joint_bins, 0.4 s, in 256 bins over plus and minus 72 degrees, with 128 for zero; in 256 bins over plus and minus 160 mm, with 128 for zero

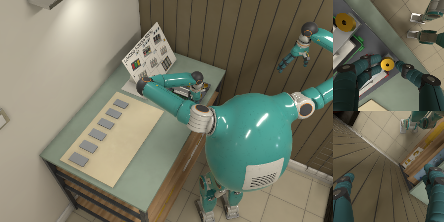R joints -17 110 62 122 -55 106 137, 267 -350 1153, 0 0 -100, 0 100 0, 126, tips 0 -75 146, 12 74 147, -12 74 147. L joints 83 58 -81 124 -101 78 -92, 359 141 860, 0 -1 -100, -100 -7 0, 26, tips 0 22 145, 12 -21 147, -12 -21 146. Torso joints 472. Base. Camera -711 571 2262, 60 -15 -79, -23 -97 0

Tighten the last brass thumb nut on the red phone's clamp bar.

128 128 128 128 128 128 128 255 128 128 128 128 128 128 128 128 128 124 127 133 128 127 131 214 56 128 128 128 128 128 128 128 127 128 128 128 128 128
